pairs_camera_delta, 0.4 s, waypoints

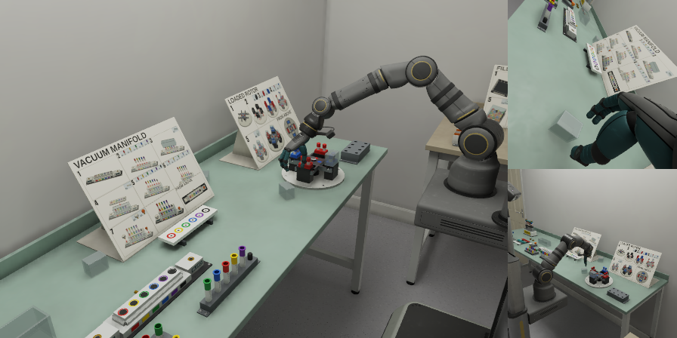R 137 -9 1442, 2 90 43, -95 16 -27, 45, tips 13 10 104, 20 68 105, 6 68 105. Base. Camera 1523, -1 -90 -43

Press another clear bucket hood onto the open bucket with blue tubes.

position x=-24 y=+33 z=-5 rotation rx=+0.0 ry=-8.3 rz=-3.2 thumb thumb_x=+0 thumb_y=+0 thumb_z=+0 index index_x=+0 index_y=+0 index_z=+0 middle middle_x=+0 middle_y=+0 middle_z=+0 | base forward=+0 left=+0 turn_left=+0.0
